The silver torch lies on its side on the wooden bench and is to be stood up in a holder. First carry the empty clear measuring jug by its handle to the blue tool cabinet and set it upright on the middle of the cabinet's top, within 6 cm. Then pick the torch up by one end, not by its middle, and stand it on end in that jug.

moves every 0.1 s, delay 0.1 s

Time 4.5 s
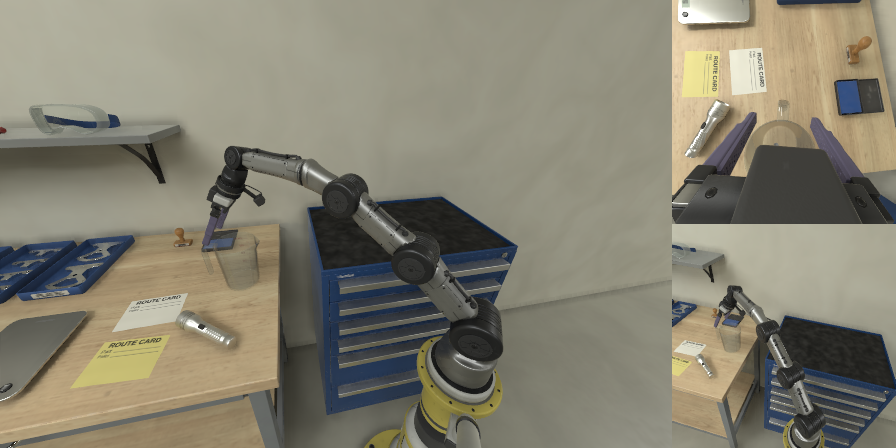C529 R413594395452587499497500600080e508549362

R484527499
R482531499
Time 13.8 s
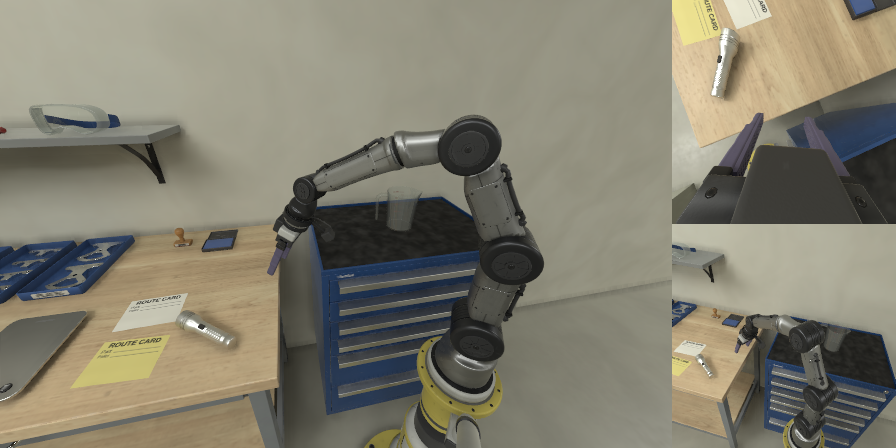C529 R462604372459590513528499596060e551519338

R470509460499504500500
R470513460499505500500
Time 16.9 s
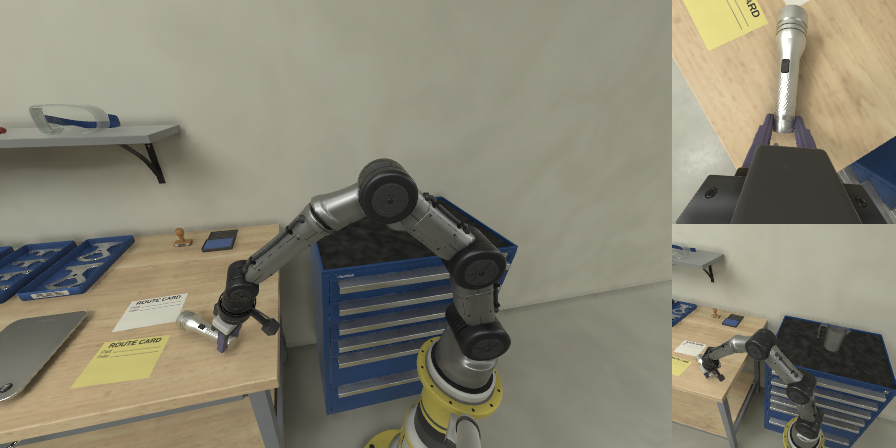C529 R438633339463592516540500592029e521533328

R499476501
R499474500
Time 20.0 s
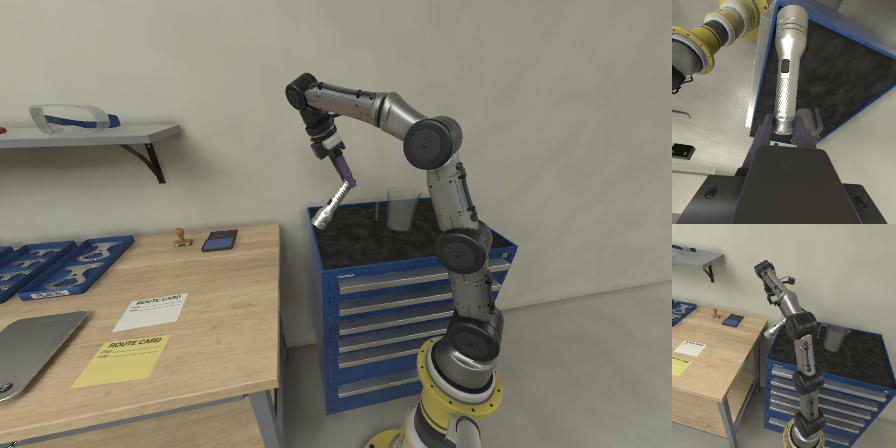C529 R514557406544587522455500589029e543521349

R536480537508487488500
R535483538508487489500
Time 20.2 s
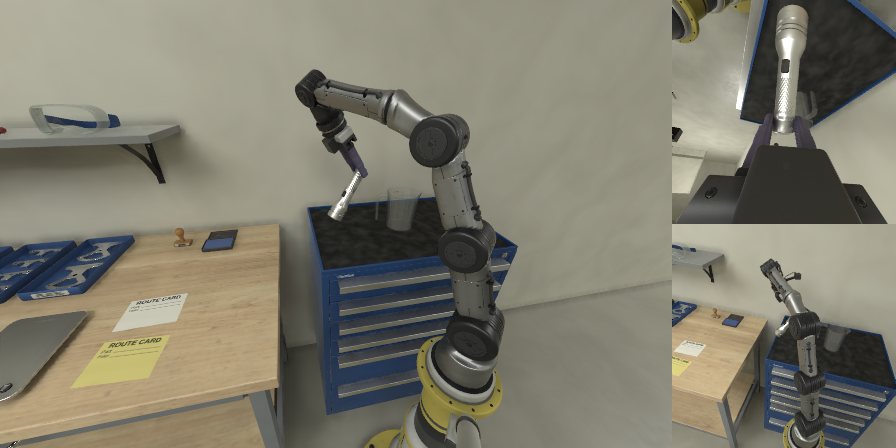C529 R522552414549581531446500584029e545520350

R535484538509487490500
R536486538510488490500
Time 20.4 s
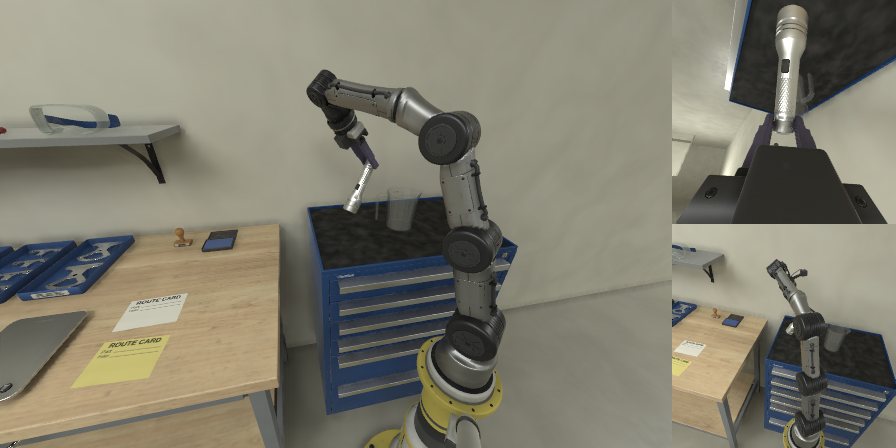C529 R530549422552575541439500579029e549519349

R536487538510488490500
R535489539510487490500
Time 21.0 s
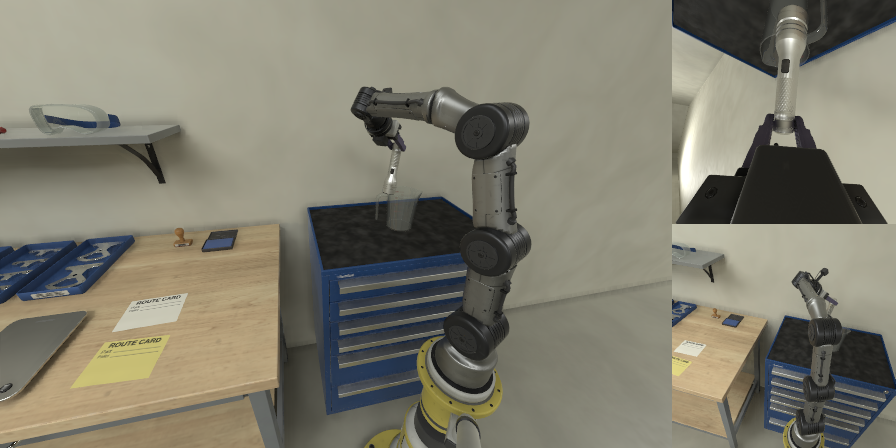C529 R554542448551551570419500559029e561515344

R528497532510489494500
R521499524507491496500
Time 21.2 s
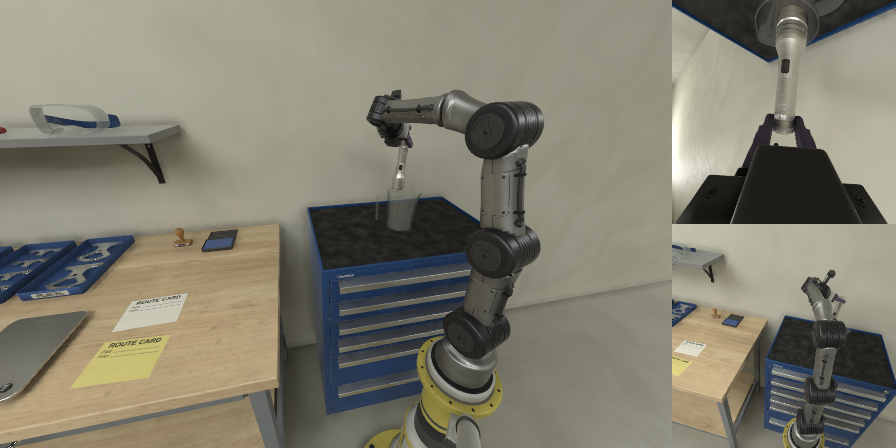C529 R561541455547542577415499552029e565515342

R513500516505494498500
R506499509503497499500
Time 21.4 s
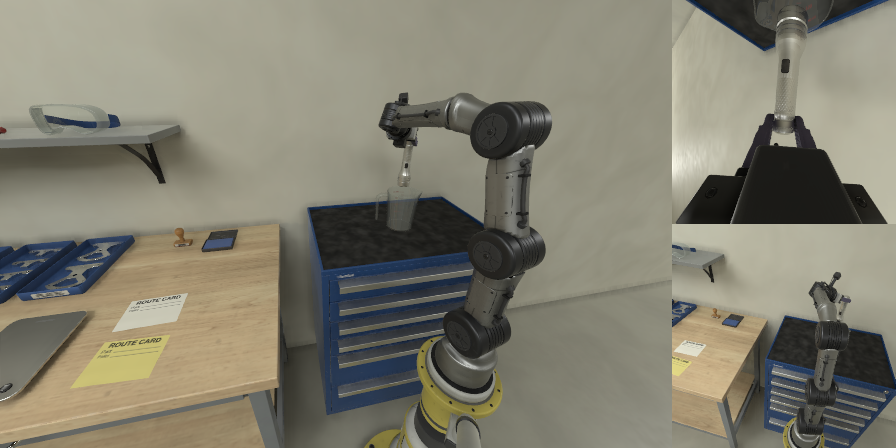C529 R566541460543538582412499547029e566515341

hold
hold
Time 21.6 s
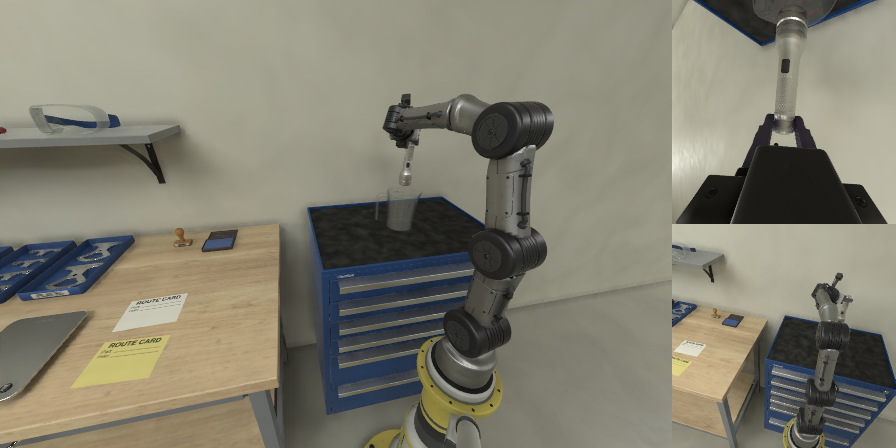C529 R567541461542536583411499546029e567515341

hold
hold
R500509500500500499500
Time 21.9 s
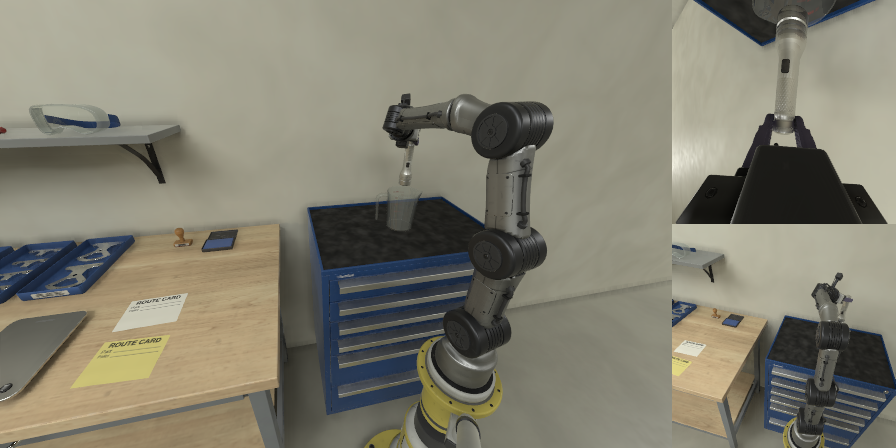C529 R566541461542536583411499546029e567515341

R500519500
R500529500
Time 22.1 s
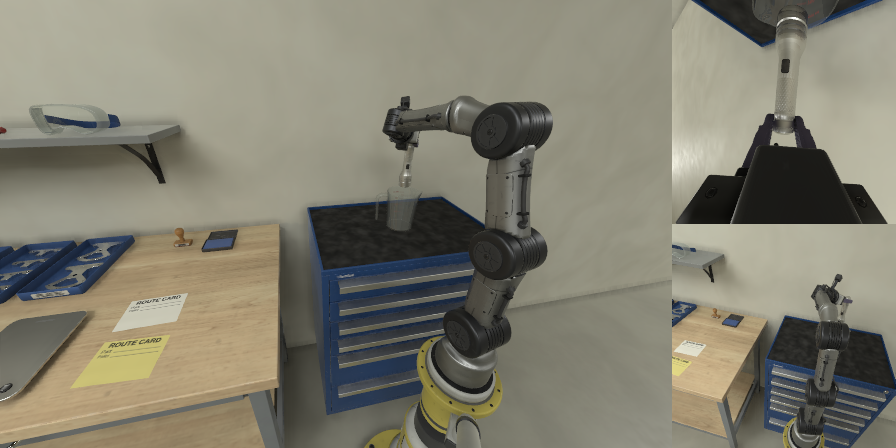C529 R567544461543536583411500546029e567515341

R500536500
R500543500
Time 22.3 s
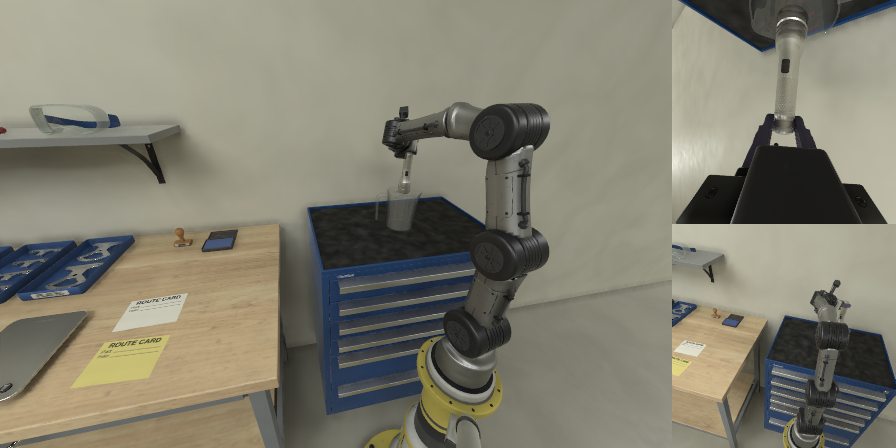C529 R566551461542535583411500545029e567516342

R500546499499500500500
R500545499
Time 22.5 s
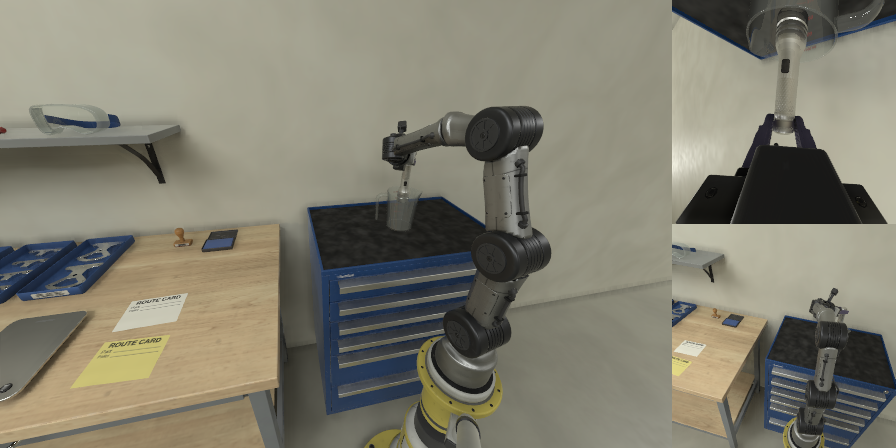C529 R567561461543536583411500546029e566517344

R500541500
R500533500
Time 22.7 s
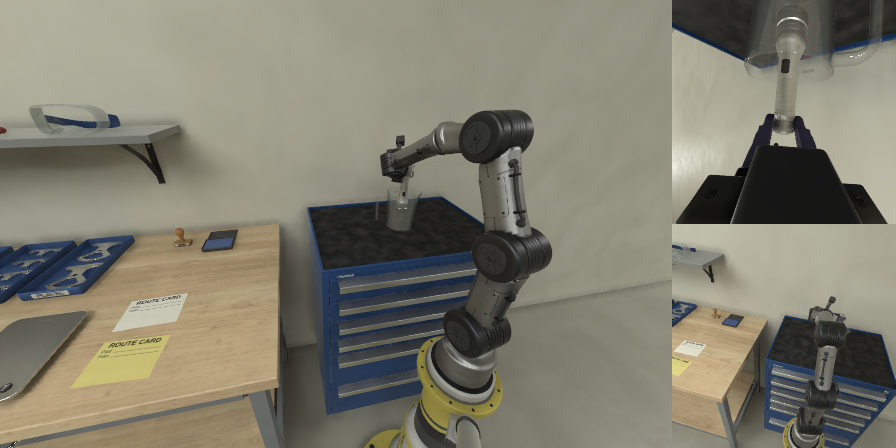C529 R566570461542536583411500545029e565518346

R500525499
R500517499
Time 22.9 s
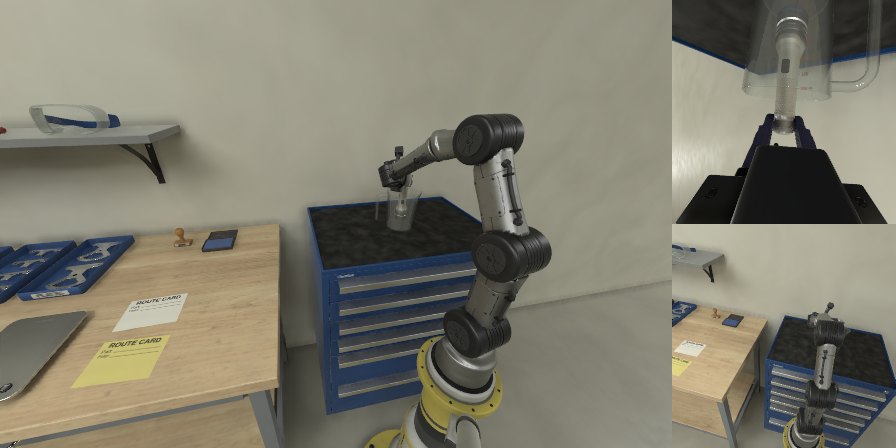C529 R567577461542536583411500545029e564520349

R500512500
R500509500
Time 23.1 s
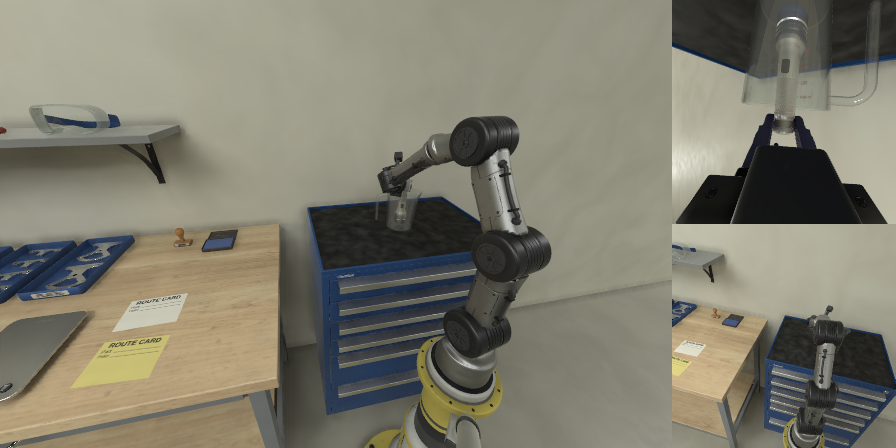C529 R566580461542536583411500545029e563521350

R500508500
R500504500
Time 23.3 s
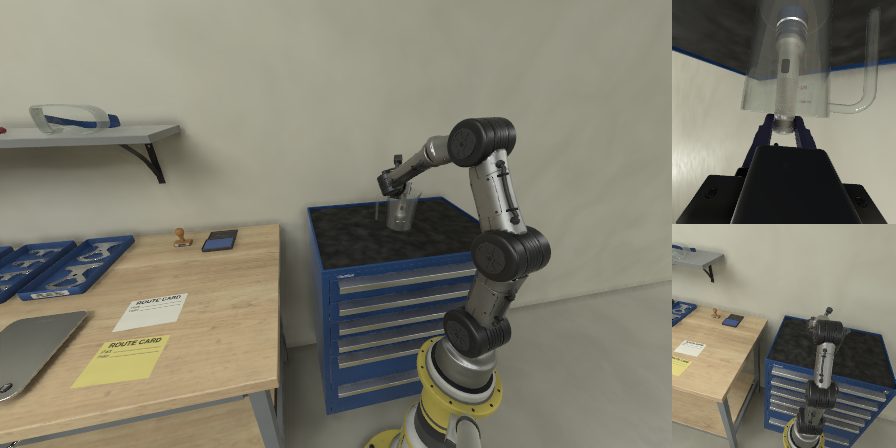C529 R566582461542536583411500545029e563521351

R500501500
hold
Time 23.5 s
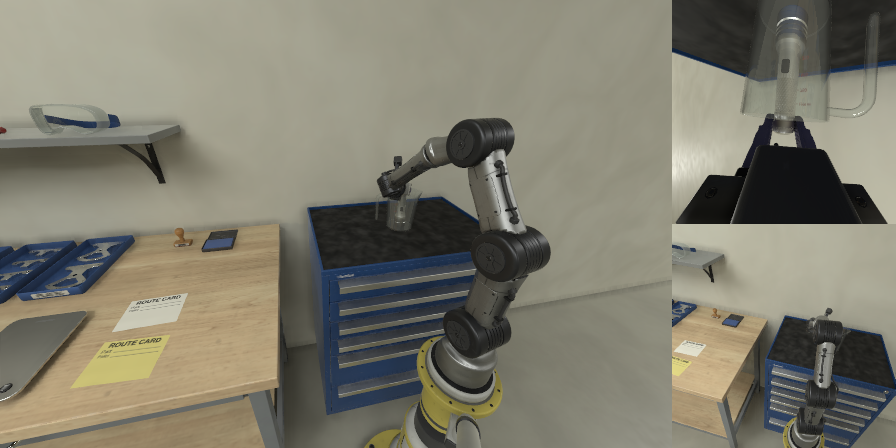C529 R567583461543536583411500545029e563521352

hold
R500500500500500500519
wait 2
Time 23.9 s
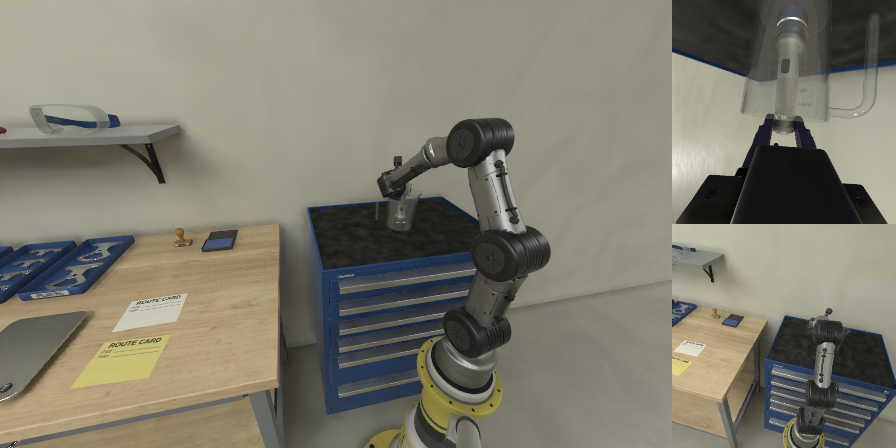C529 R567583461543536583411500546031e563521352

hold
R499498497
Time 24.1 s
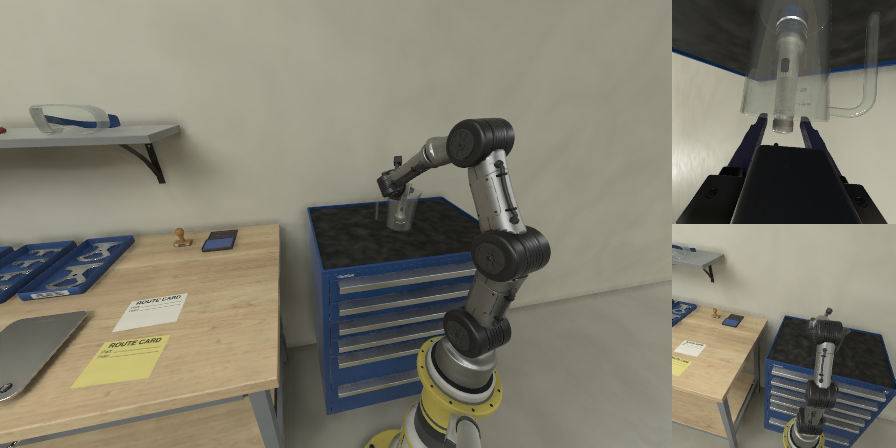C529 R567583461542536583411500546048e563521352

R497492493
R494485488500500500532
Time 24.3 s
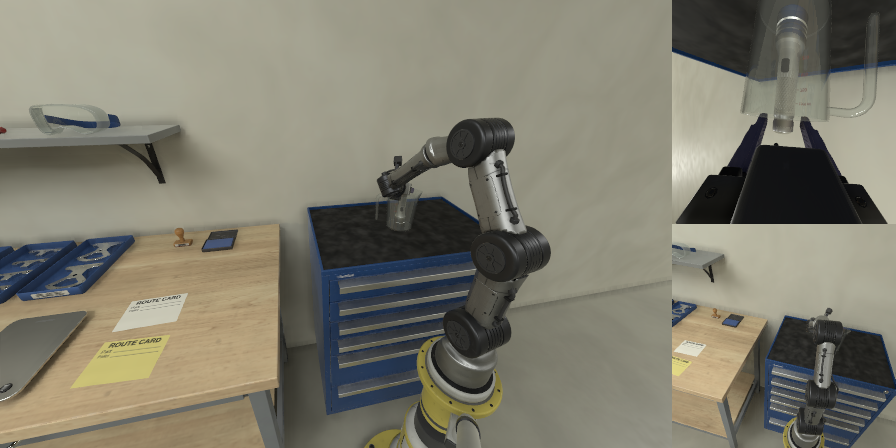C529 R566583461543536583411500546048e563521351

R491478484
R489473480
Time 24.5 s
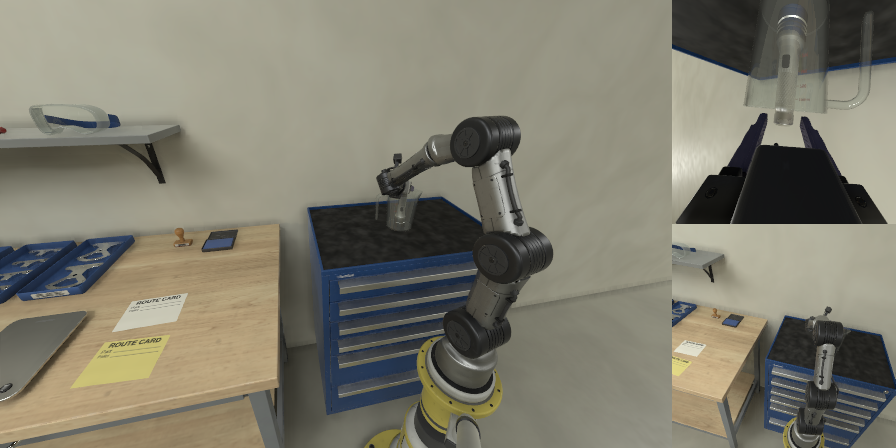C529 R565580458542536583411500545050e563520348

R488469476
R488468475
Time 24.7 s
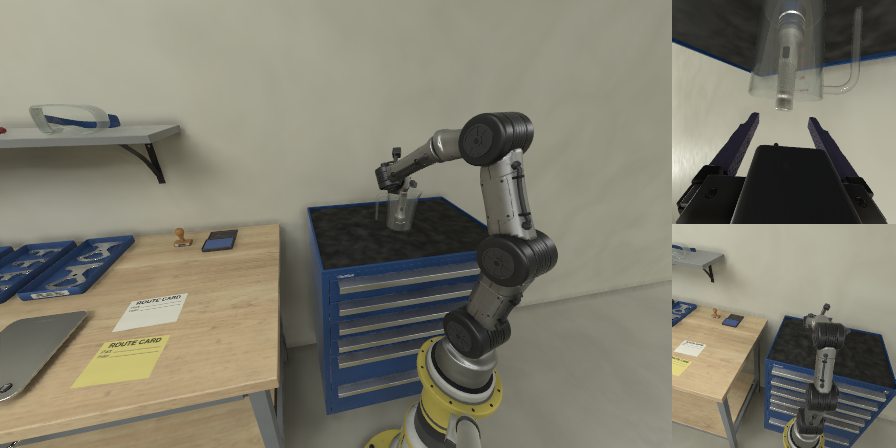C529 R563574454542536583411500545079e565518343

R488470477
R490476481
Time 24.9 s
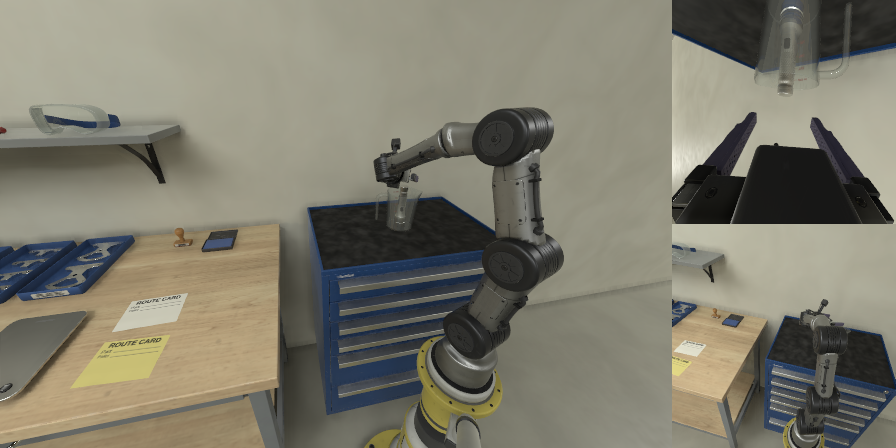C529 R560566448542536583411500545080e567517337

R493481486
R495488491
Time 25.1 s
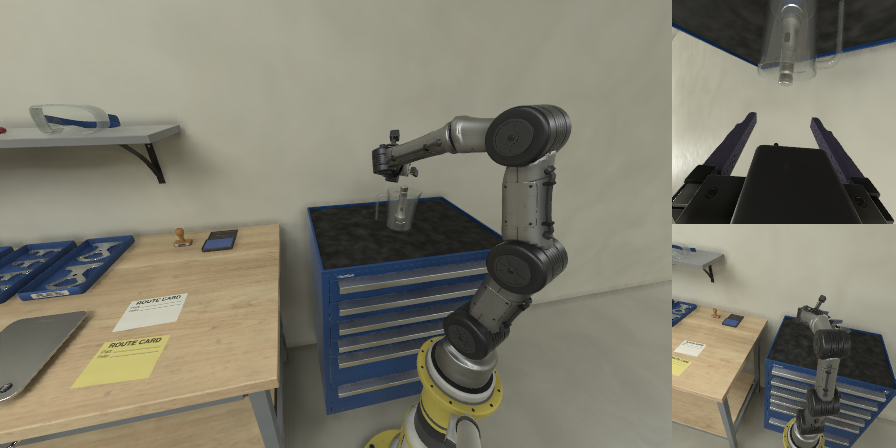C529 R558561444542536583411500545080e569516333

R498495496
hold
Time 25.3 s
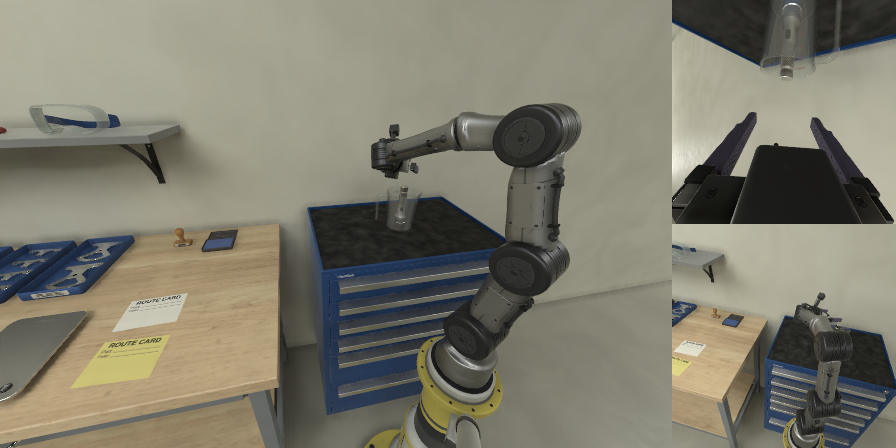C529 R557558442542536583411500545080e570515332

hold
hold
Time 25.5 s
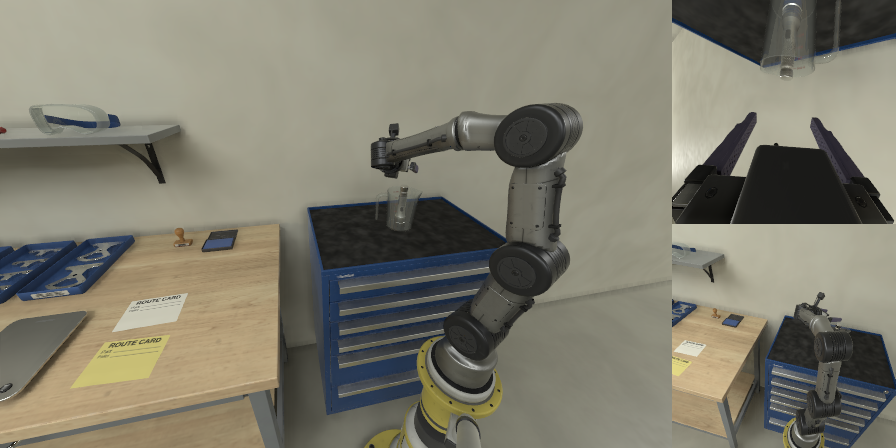C529 R556558441542536583411500545080e570515331

hold
hold
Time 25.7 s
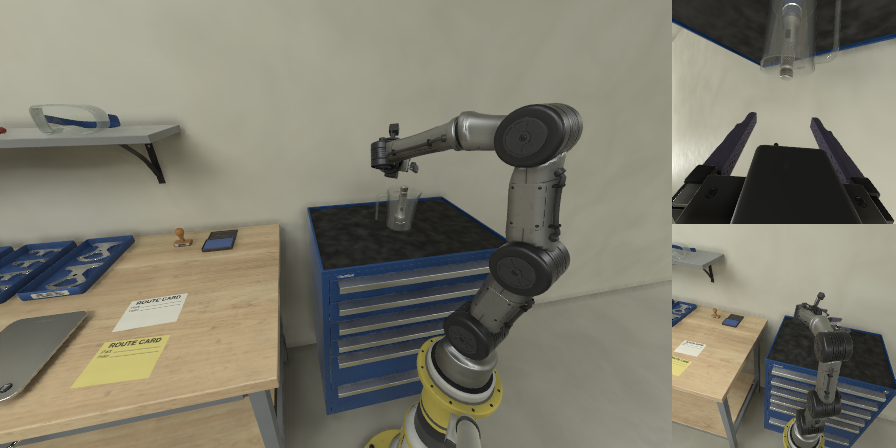C529 R556558441543536583411500545080e570515331

hold
hold
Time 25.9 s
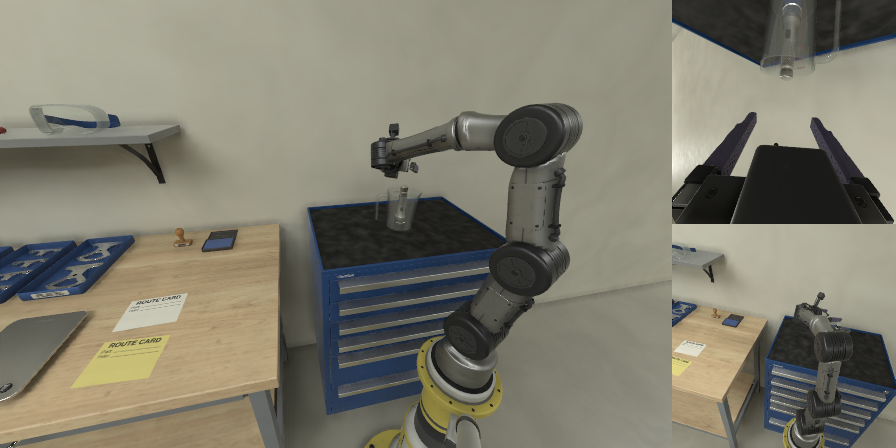C529 R556558441543536583411500546080e570515332

hold
hold
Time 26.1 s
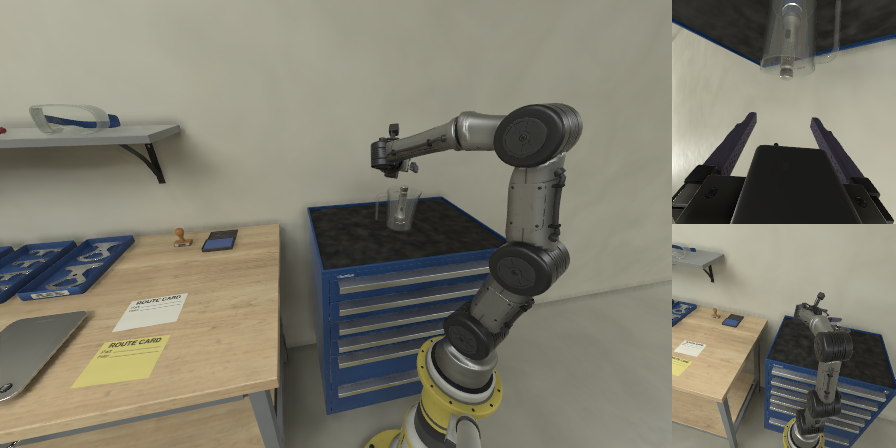C529 R556558441543536583411500546080e570515332

done
